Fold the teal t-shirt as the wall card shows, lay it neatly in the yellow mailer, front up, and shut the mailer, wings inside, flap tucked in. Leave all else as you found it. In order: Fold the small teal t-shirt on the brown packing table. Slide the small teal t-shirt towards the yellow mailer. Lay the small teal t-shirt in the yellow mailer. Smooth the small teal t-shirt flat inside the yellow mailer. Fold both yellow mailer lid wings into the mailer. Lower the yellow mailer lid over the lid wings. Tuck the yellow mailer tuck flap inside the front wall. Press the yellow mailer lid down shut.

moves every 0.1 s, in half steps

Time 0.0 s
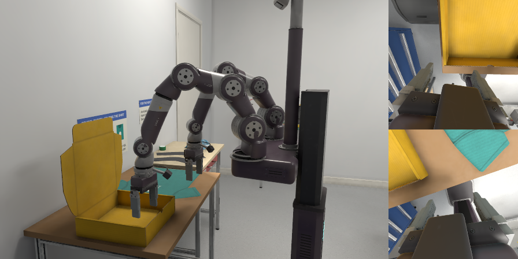C509 R500608575500600500543500590094e534490582 L457614496501600500544499590094e492496502

R502498500 L502498500
B501497501
B502489503
B504477507
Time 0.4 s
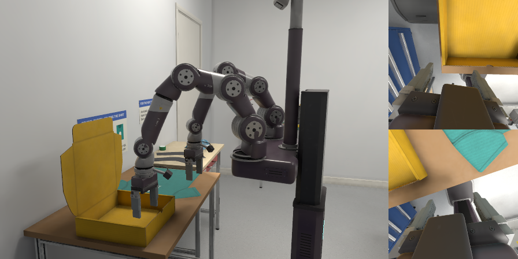C509 R500608577501600501543499590094e534490584 L458614497501600501543499590094e492496503

B507466510
R506498510 B509457513
B511449515
B512442517
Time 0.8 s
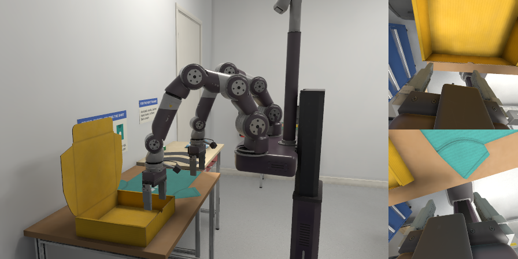C509 R504608594501600500539500592094e537490601 L465614513501600500539499592094e499496518

L502498500 B513438518
B514436519
B514436519
B513438518
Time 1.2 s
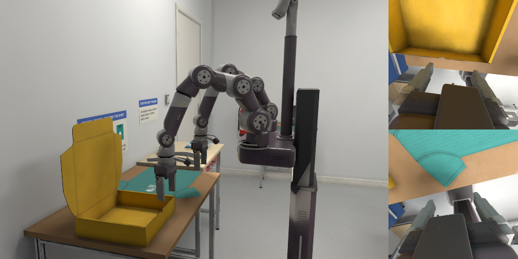C509 R508608617501600500534500594094e540490625 L474614534501600500534499594094e507496540

B512443517
B511449515
B509457513
B507467510
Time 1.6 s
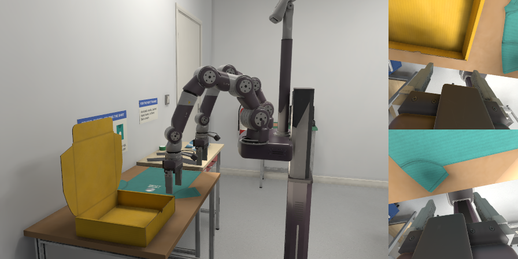C509 R510608635500600500530500596094e542490645 L480613550501600500530500595094e512496559

B504478506
B502489503
hold
hold
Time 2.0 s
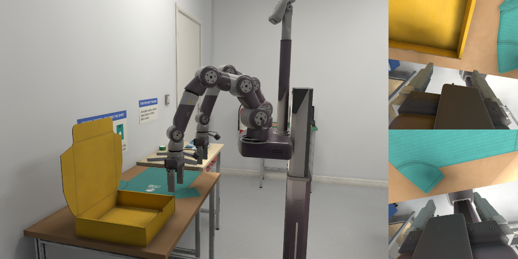C509 R511608638500600500529500596094e543490651 L481614553501600500529499596094e514496564

hold
hold
hold
hold
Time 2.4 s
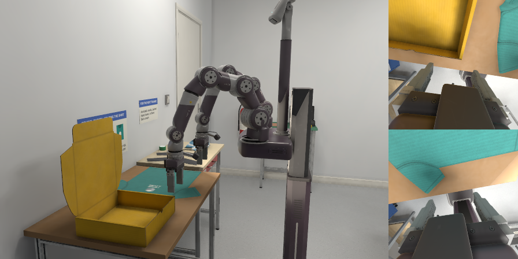C509 R510608638501600500529500596094e542490651 L481614553501600500529499596094e514496564

hold
hold
R502498512 L506498512
R502500526500500500494 L510498524500500500494
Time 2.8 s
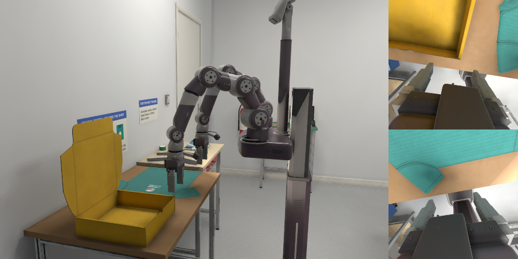C509 R510608639501600500529499596094e542490651 L481614554501600500529499596094e514495565

R502502542 L516498538
R502502554500500500490 L520500548500500500487
R501506564 L521504558500500502500
R501510572500500502495 L523506566500500502494
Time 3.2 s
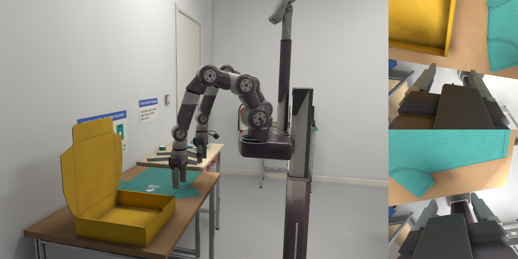C509 R510610651501600500529500596077e541490658 L485615565501600500529500596075e514494570

R499514572 L525508568
R497518570502500500494 L525510566502500500494
R497520568502500500500 L523512564
R497522566502500500494 L523514562502500500494
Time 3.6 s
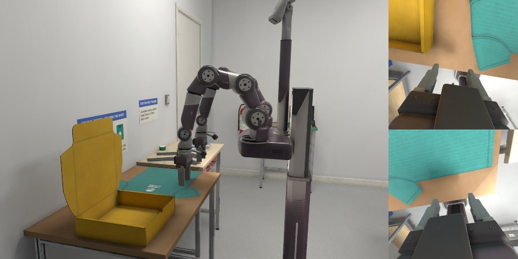C509 R510614666501600500529500596065e538492667 L490617579500600500529500596063e514494579

R497524562 L523516560
R495526560500500502495 L523518560500500502495
R495528558 L523520558
R496530554502500502496 L521522556
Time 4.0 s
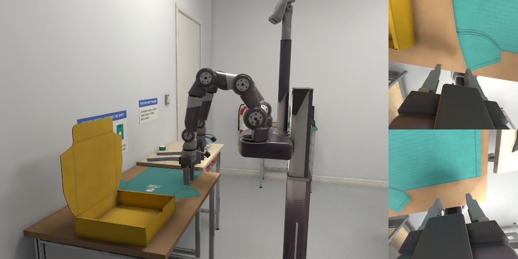C509 R508620679500600499529501596056e534497676 L494622592499600499529501596058e514496588

R496534550 L520528552
R494540548502500500497 L520536550502500500495
R494548544 L520544550
R492552542 L520550548
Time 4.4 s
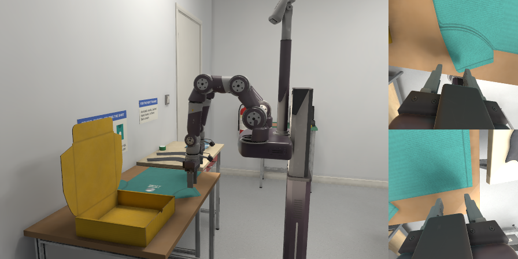C509 R507630689501600500529500596053e530505683 L498630602500600499529501596053e512503598

R494550536 L516548540
R496544528500500502497 L514542532502500500497
R496534518 L512530524
R498524512 L510520516
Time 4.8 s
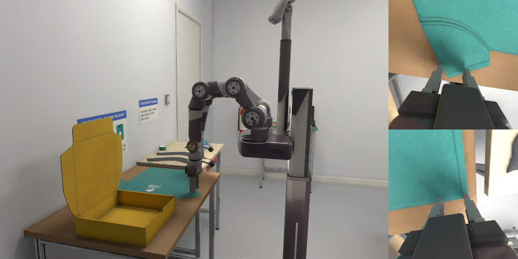C509 R506639694500600499529501596050e527514689 L501639609500600500529500596050e511511605

R500510506 L506510508
R502502502502500500500
hold
L500498498
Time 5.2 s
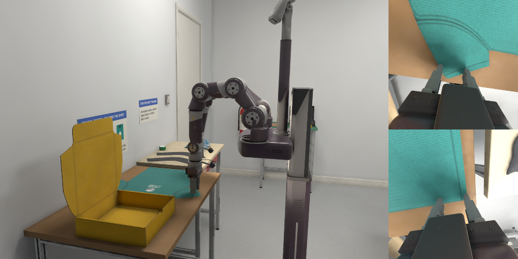C509 R506640695500600500529500596050e527516689 L501640609500600500529500596050e510513606

hold
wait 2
R502496498 L502498500
hold
hold
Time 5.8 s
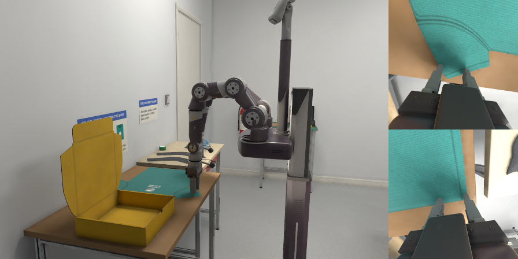C509 R506639695500600500529500596050e527515689 L501639609500600500529500596050e510513606

R502498500 L502498500
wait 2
R502502500 L502502498
R502508500 L502508498
R502512500 L502510500
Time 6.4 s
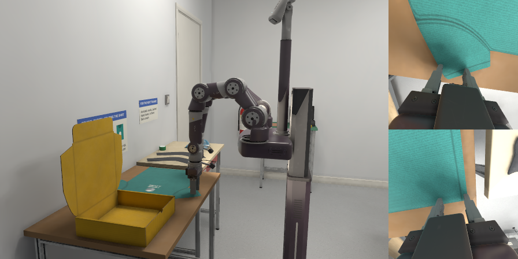C509 R506641695500600500529500596050e527516689 L501641609500600500529500596050e510513606

R500512500 L502512500
R502510498 L502510500
R502506498 L502506500
R502504500 L502504500
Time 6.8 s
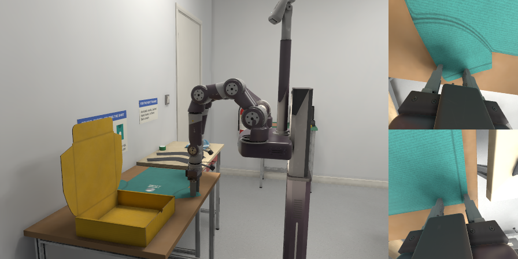C509 R505643695500600500529500596050e526519689 L501643609500600500529500596050e510516606

R502502500 L502504498
R502502500 L500502498
R502504500 L500502500
L502504500
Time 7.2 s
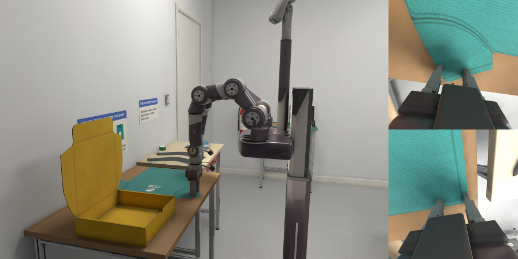C509 R506643695500600500529500596050e526519689 L501643609500600500529500596050e510516606

hold
hold
hold
R502502498500500500495 L502504500500500500495
hold
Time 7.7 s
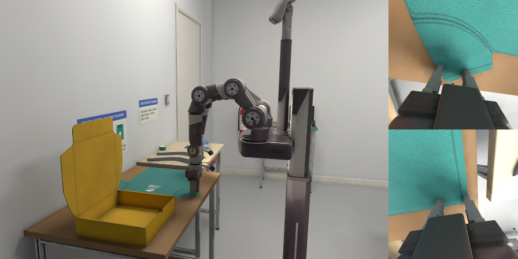C509 R506643695500600501529500596050e526519689 L501643609500600500529500596045e510517606

R500504496498500500490 L502502502500500500494
hold
R502502496500500500490 L502504500500500500496
R502502496500500500490
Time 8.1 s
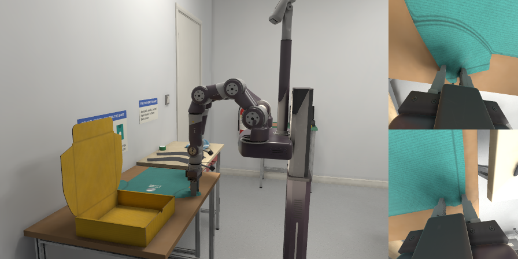C509 R505643695500600500529500596040e526519689 L501643610500600500529500596035e510517606

R502504496500500500490 L502502500500500500494
R500504496 L504504502
R502502494498500500494 L504504502500500500496
hold
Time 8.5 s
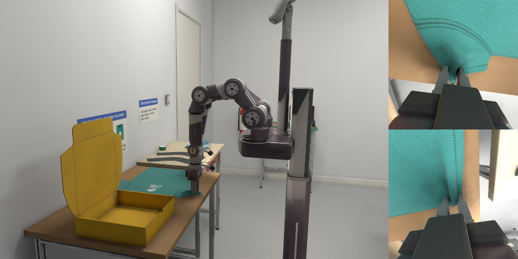C509 R505643694500600500529500596025e526519689 L501643610500600500529500596025e510517607

R502504496500500500495 L502502500500500500495
hold
R500504496500500500495 L502504500500500500495
R500504496 L502504502
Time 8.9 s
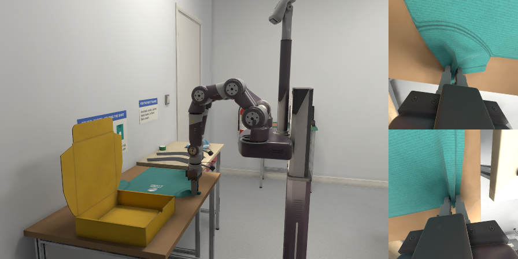C509 R505643693499600501529500596015e525519688 L501643610500600500529500596015e510517607

R502502496498500498495 L502504502500500500495
R502504496
R502504496500500500497 L502502500500500502497
L504502502
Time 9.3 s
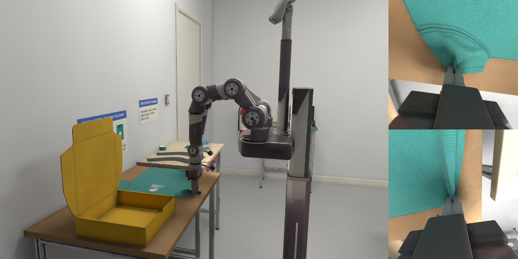C509 R505643693500600500529500596005e525519688 L501643611500600500529500596005e510517607

R502504496 L504504502500500500495
R502504496
R502502496
hold
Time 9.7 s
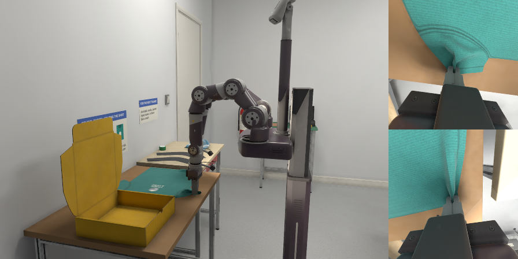C509 R505643692500600500529500596005e525519687 L501643611500600500529500596003e510517608

R502504498
hold
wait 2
R500502498e496504500 L502496500500498500500e514500494
R500498500498502500500e498500504 L500488500e516492494
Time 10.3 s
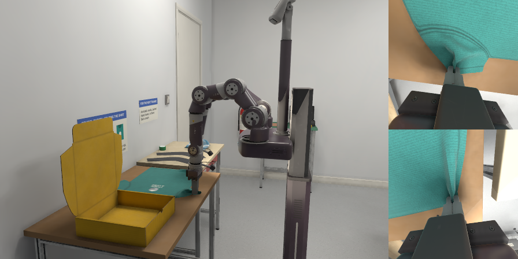C509 R504643692500600500529500596005e525519687 L502643611500600500529500596003e511516607

R500492500e502494502 L498478500e510482498
R498488500500500502500 L498470502500500502500e510474496
R500484500 L496462502
R502480500500500504500 L494456502500500504500
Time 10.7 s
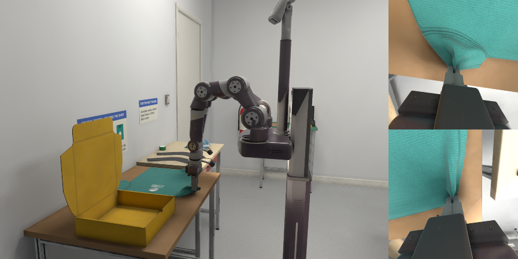C509 R504641692499600500529500596005e526517687 L500637612499600500529500596003e514511606

R502476500502500504500 L494448500
R506472498502500504500 L494444502500500504500
R508470496502500504500 L492442502502500504500
R512470496500500504500 L494442502
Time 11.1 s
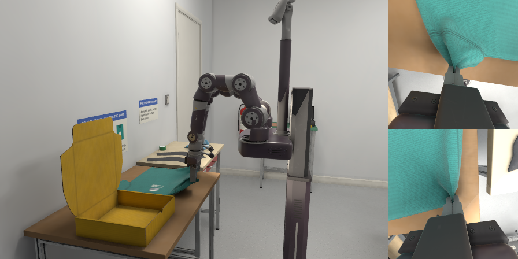C509 R505635692496600501529500596005e528511686 L499625612495600501529500596003e519501604

R516468496500500504500 L494440502500500502500
R522466496502500504500 L496440502500500504500
R526462494502500504500 L498442500502500504500
R528458492 L498442500502500504500
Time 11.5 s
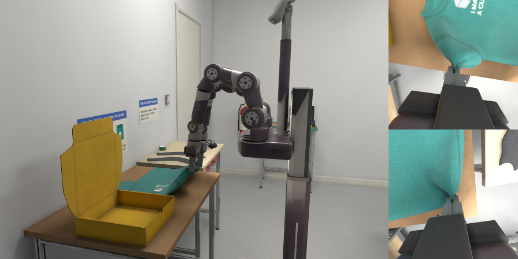C509 R509628691492600502529500596005e532503685 L497613613493600502529500596003e526490601

R528456490502500504500 L498442500500500504500
R532454490 L498440500500500504500
R536452490502500504500 L502440500500500504500
R536448490 L504440500
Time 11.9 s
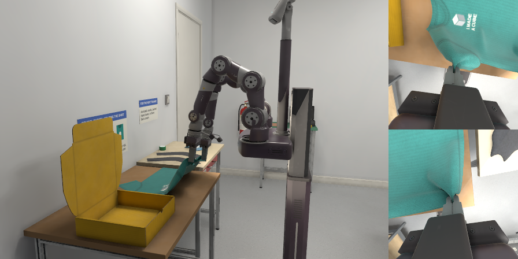C509 R515618689489599503529501596005e540494683 L497600613489599503529500596003e534481597

R528444492502502502500 L504442498502500504500
R520442494502502504500 L504442498502500504500
R514442496 L504442498
R508442498500498502500 L506440498500500502500
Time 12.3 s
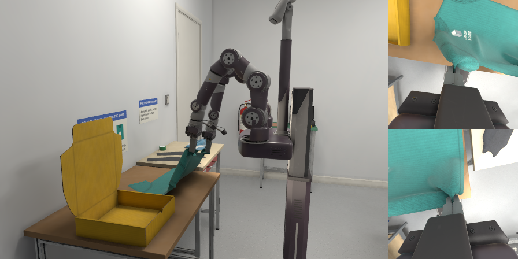C509 R520606687486599504530500596005e551483681 L497587613487599504529500596003e544474593

R506442498500500504500 L508442498500500504500
R508442498502500504500 L510440496500500504500
R510440498502500502500 L512440496502500504500
R510440498500500502500 L510442496502500504500
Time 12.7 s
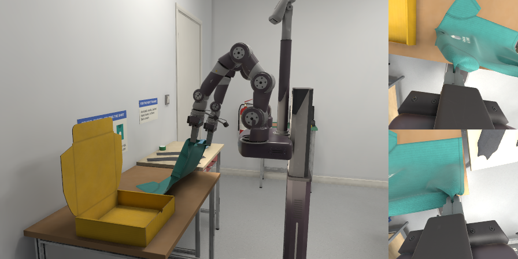C509 R521593687483598505529500596005e562474678 L499574612484599505529500596003e554469589

R510448498500500502500 L510448496500500504500
R508454498502500502500 L508452496
R506460498502500502500 L506460498500500502500
R506468498500500502500 L506466498
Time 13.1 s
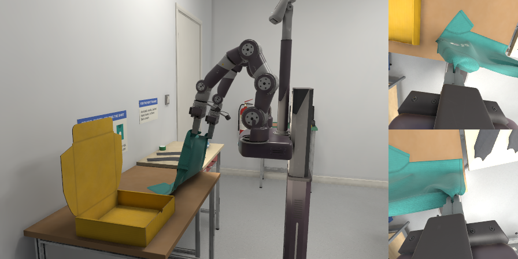C509 R523583687481598505529500596005e572468677 L501564612481598505529500596003e562466585

R506474500500500502500 L506476498
R504482500 L504482500500498502500
R502490500 L502490500
hold
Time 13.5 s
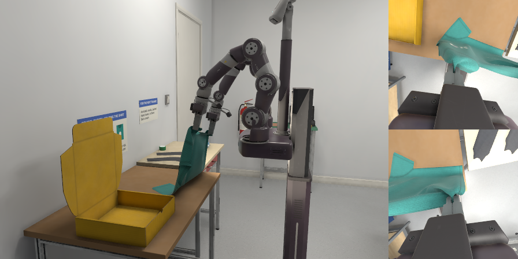C509 R524579686480598505529501596005e576467676 L502560612480598505528501596003e565466584

hold
hold
R502500500
hold
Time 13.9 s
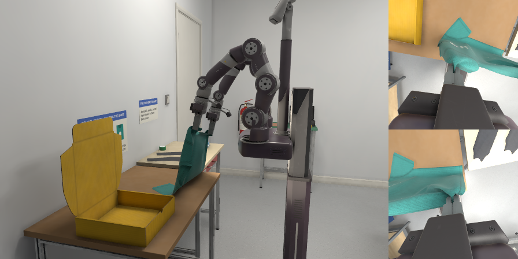C509 R524579686480598505529501596005e576467676 L501560612480598505528501596003e565466584

hold
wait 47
R502492500e500492500 L502492500e498490500
R502482500e500482500 L502480500e498478500
R500472500e500472500 L500470498e498470500
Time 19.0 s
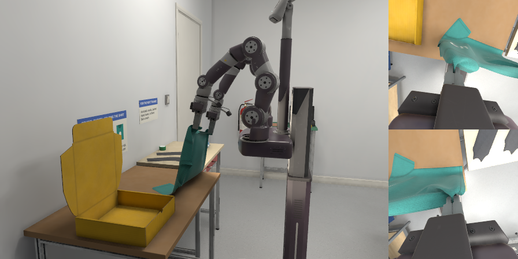C509 R524577686480598505529501596005e577465676 L501558612480598505528501596003e565463584

R502464500e500464500 L500464498e500464500
R502454500e502456500 L502454500e502458500
R502446500e506452498 L502446500e504452498
R502442500e508450498 L502442498e506452498
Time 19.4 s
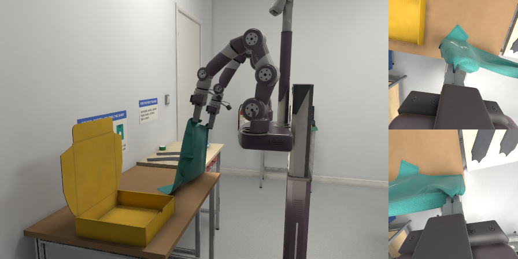C509 R524567686480598505529501596005e577456676 L501549612480598505528501596003e566454583

R502448500e502452500 L500448498e502454498
R502454500e500454500 L500452500e500456500
R500456500e500456500 L500454500e500456500
R500456500e500456500 L502454500e500456500
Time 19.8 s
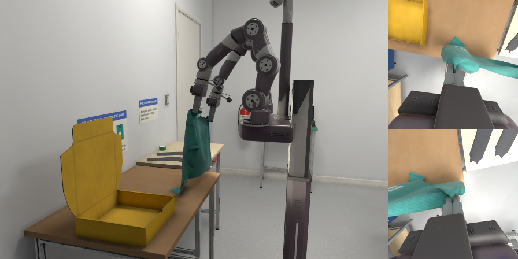C509 R524557686480598505529501596005e578446676 L501538612480598505528501596003e566445583

R500454500e500456500 L502456500e500456500
R502458500e498456500 L502458500e498456500
R502456500e500456500 L502454498e500456500
R502454500e502456500 L500452498e502456500
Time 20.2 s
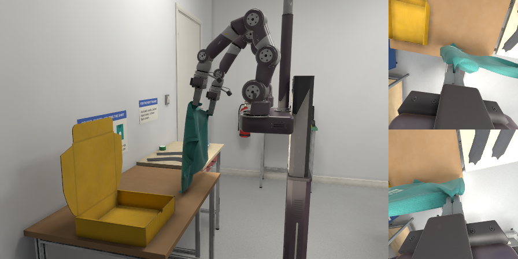C509 R524547686480598505529501596005e578436676 L501528612480598505528501596003e566435583

R502454500e502456500 L500456500e500458500
R500456500e500458500 L502458500e498458500
R500460500e498458500 L502458500e500458500
R502458500e498458500 L502458498e500458500
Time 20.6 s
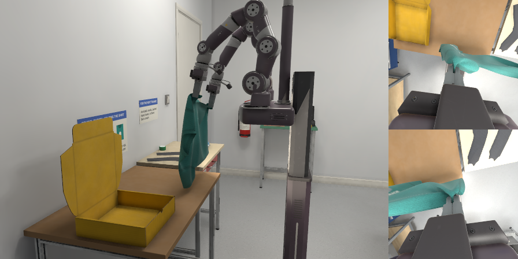C509 R524538686480598505529501596005e578427676 L501519612480598505528501596003e566426583

R502456500e500456500 L500456498e500456500
R502456500e498456500 L500456500e500456500
R502458500e498458500 L502456500e500456500
R502462500e496460500 L502460500e498456500
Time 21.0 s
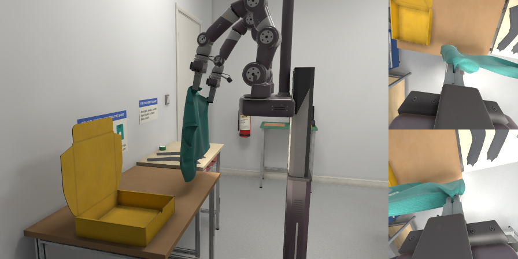C509 R524528686480598505529501596005e578418676 L501510612480598505528501596003e566416583

R500468500e490462502 L502468500e494458502
R500478500e492474502 L500480498e496472502
Re498488500 L500490498
R502496500
